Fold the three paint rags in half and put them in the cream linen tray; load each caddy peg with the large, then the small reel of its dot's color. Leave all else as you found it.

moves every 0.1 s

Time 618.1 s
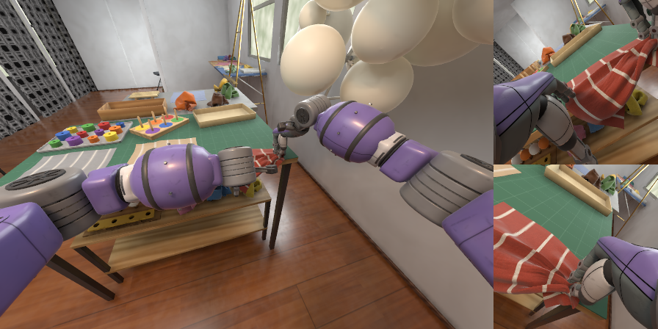C537 R527590377496600499471500596000t512541622i522549625m505553625r487547621e574549290 L486594349492597525527526407096t515512623i521394624m504394625r487393622e424555290 E500537

hold
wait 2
L500501500
hold
L500502500
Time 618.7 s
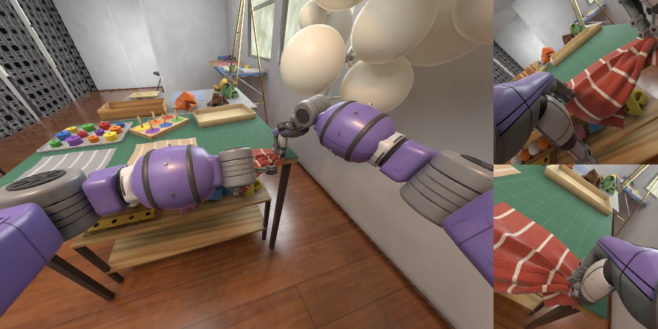C537 R527590377496600499471500596000t512541622i522549625m505553625r487547621e574549290 L486594349492597525527526407096t515512623i521394624m504394625r487393622e424555290 E500537

L500502500
L500502501
L500502501
hold
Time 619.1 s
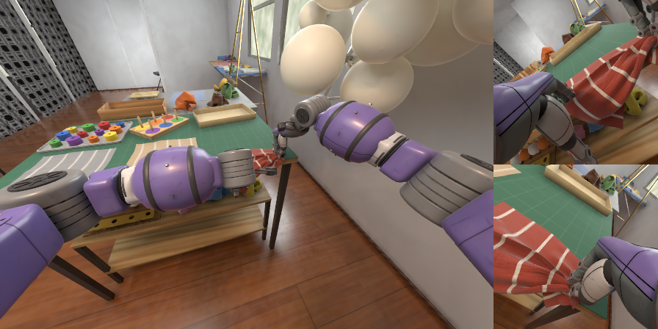C537 R527590377496600499471500596000t512541622i522549625m505553625r487547621e574549290 L486595349492597525527526407096t515512623i521394624m504394625r487393622e424556290 E500537

L500501500
hold
hold
hold
hold
hold
Lm501500500
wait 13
Lm499500500
hold
hold
hold
L499501501
